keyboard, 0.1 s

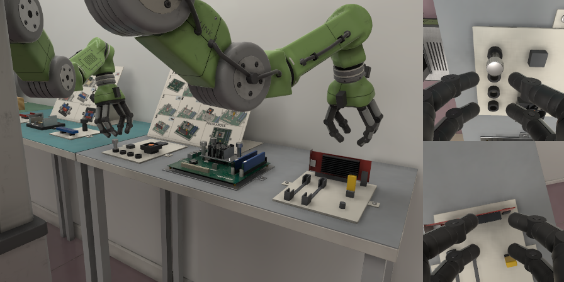R 337 172 742, 30 90 30, 71 0 -71, 30, tips 18 -23 147, 18 23 147, -18 23 147, -18 -23 147. L -300 235 1016, 21 97 -15, 57 0 82, 29, tips 19 22 147, 18 -22 147, -18 -22 147, -18 22 147. Base. Camera 1192, 0 25 97, 100 -1 0

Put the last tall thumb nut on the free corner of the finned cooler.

L> d1 f1 w1 x1
